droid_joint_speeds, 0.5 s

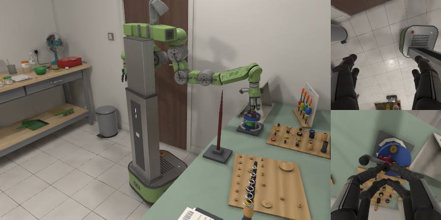R joints 67 15 67 31 51 -132 -59, 304 -693 167, 9 -10 -99, 75 66 0, 14, tips 18 -15 146, 18 16 146, -18 6 146, -18 -5 146. L joints 99 -60 96 77 119 148 110, 36 472 124, 0 0 -100, 0 -100 0, 126, tips 18 74 147, 18 -74 147, -18 -74 147, -18 74 147. Torso joints 702. Base. Camera -1017 -1483 820, 55 73 -41, 79 -61 -3

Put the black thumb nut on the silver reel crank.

[0.00, -0.01, 0.01, 0.01, 0.00, 0.00, 0.00, 0.83, 0.000, -0.024, 0.006, 0.000, 0.029, 0.009, 0.000, 0.032, 0.013, 0.000, -0.032, 0.013, 0.00, 0.00, 0.00, 0.00, 0.00, 0.00, 0.00, 0.00, 0.000, 0.000, 0.000, 0.000, 0.000, 0.000, 0.000, 0.000, 0.000, 0.000, 0.000, 0.000, 0.000, 0.000, 0.000, 0.000]
